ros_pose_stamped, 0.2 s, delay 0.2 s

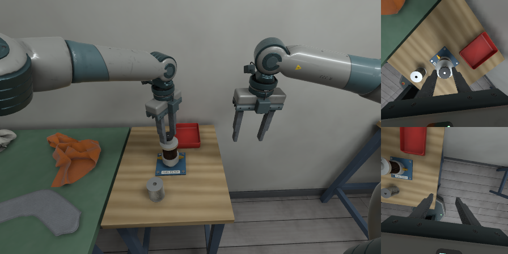R 473 -375 215, 0 1 -100, -34 -94 -1, 72. L 629 -147 166, 0 0 -100, 59 -81 0, 48. Base. Head -22 39. Camera 135 -36 622, 71 -29 -64, -38 -93 0
right_pose: {position: {x: 0.4728, y: -0.3750, z: 0.2154}, orientation: {x: -0.985, y: 0.171, z: -0.001, w: 0.003}}
right_gripper: {position: 0.0723}
left_pose: {position: {x: 0.6290, y: -0.1473, z: 0.1664}, orientation: {x: 0.950, y: 0.312, z: 0.001, w: 0.001}}
left_gripper: {position: 0.0478}
base: {forward: 0.0000, left: 0.0000, turn_left: 0.000}
head: {pan: -0.386, tilt: 0.689}

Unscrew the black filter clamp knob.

right_pose: {position: {x: 0.4730, y: -0.3748, z: 0.2155}, orientation: {x: -0.985, y: 0.171, z: -0.001, w: 0.003}}
left_pose: {position: {x: 0.6295, y: -0.1471, z: 0.1660}, orientation: {x: 0.976, y: -0.218, z: -0.001, w: 0.001}}
